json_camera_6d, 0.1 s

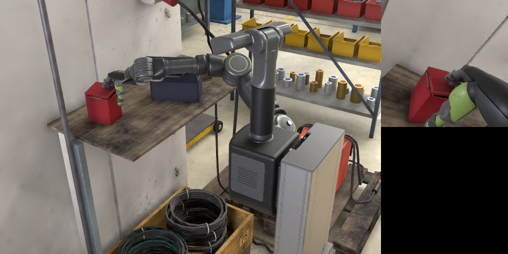R -281 -122 1629, -31 73 61, -57 -65 50, 83, tips 16 -2 113, 25 100 110, 7 102 114, -11 102 110, -29 98 91. Camera 823, -3 -87 -50
{"arm": {"position": [-0.281, -0.122, 1.629], "rotation": [-0.762, 0.196, -0.617, -0.571, -0.655, 0.495], "gripper": 0.083, "thumb": [0.016, -0.002, 0.113], "index": [0.025, 0.100, 0.110], "middle": [0.007, 0.102, 0.114], "ring": [-0.011, 0.102, 0.110], "little": [-0.029, 0.098, 0.091]}}

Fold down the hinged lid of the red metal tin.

{"arm": {"position": [-0.280, -0.118, 1.634], "rotation": [-0.761, 0.197, -0.618, -0.571, -0.654, 0.496], "gripper": 0.083, "thumb": [0.016, -0.002, 0.113], "index": [0.025, 0.100, 0.110], "middle": [0.007, 0.102, 0.114], "ring": [-0.011, 0.102, 0.110], "little": [-0.029, 0.098, 0.091]}}
